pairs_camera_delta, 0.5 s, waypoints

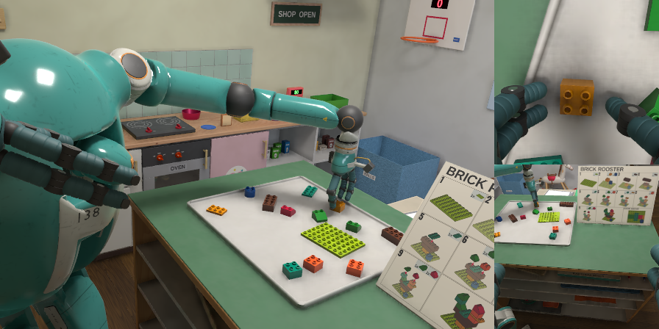R -162 -3 457, 66 25 71, 64 31 -70, 126, tips 0 -75 146, 12 74 147, -12 74 147. L 257 97 1272, -4 92 40, -59 30 -75, 52, tips 0 35 145, 12 -34 147, -12 -34 147. Base. Camera 591, 6 -92 -38

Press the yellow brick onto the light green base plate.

R: position x=+0 y=+0 z=+0 | L: position x=-1 y=+10 z=+4 rotation rx=+0.2 ry=+0.2 rz=-0.3 grip=-17 thumb thumb_x=+0 thumb_y=-10 thumb_z=+0 index index_x=+0 index_y=+9 index_z=-1 middle middle_x=+0 middle_y=+9 middle_z=-1 | base forward=+0 left=+0 turn_left=+0.0
